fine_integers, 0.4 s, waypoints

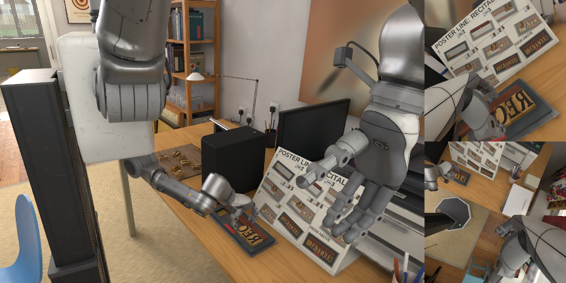R 279 -504 527, -79 1 -61, 61 0 -79, 104, tips 9 -10 133, 25 112 135, 7 113 135, -11 113 131. L 444 -17 56, 6 1 -100, -98 -20 -6, 57, tips 13 -14 134, 25 -87 135, 7 -87 135, -11 -43 71. Base. Camera 30 -735 750, 34 85 -40, 93 -37 0
27862,-50361,52652,-16800,-16697,8158,10370,875,-1002,13306,2490,11232,13489,652,11274,13532,-1138,11316,13132,44351,-1685,5572,-23925,19584,-617,5662,1261,-1413,13386,2547,-8694,13528,678,-8696,13542,-1067,-4346,7099,0,0,0

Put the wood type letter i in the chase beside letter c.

27839,-50379,52652,-16829,-16745,8101,10370,877,-993,13308,2491,11221,13493,655,11266,13535,-1140,11305,13136,41090,2140,8869,-23925,19576,-607,3043,1555,-2890,13390,2550,-7577,13532,678,-7580,13544,-1066,-4361,7071,-25,-80,2
